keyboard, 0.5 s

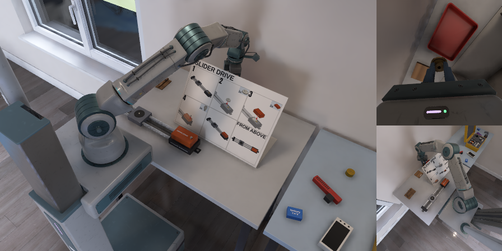R 203 846 1084, -1 100 0, -1 0 -100, 20. Base. Camera 960, 0 72 69, 100 0 0

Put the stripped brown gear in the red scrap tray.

> d34 f40 s14 x20
